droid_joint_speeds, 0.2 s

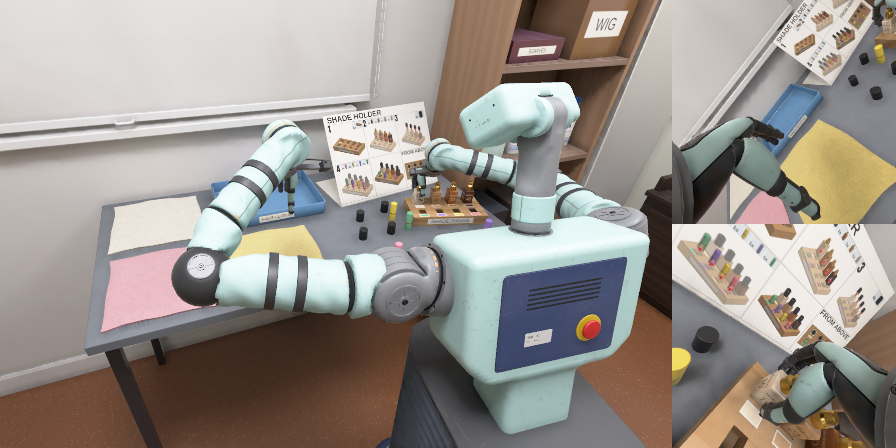R joints 90 41 -60 83 77 -100 97, 677 -97 69, -2 -3 -100, 99 -13 -2, 45, tips 12 10 104, 18 68 105, 4 68 106. L joints 7 95 41 125 119 -100 71, 450 364 231, 0 0 -100, -100 0 0, 81, tips 13 10 103, 18 -89 104, 3 -89 105. Torso joints 120. Base. Camera -341 476 707, 79 -23 -56, -25 -97 4

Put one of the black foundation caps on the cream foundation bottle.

[0.02, 0.00, 0.01, 0.00, 0.03, -0.03, 0.00, 0.43, 0.000, 0.000, 0.000, 0.000, 0.000, 0.000, 0.000, 0.000, 0.000, 0.00, 0.00, 0.00, 0.00, 0.00, 0.00, 0.00, 0.00, 0.000, 0.000, 0.000, 0.000, 0.000, 0.000, 0.000, 0.000, 0.000, 0.000, 0.000, 0.000, 0.00]
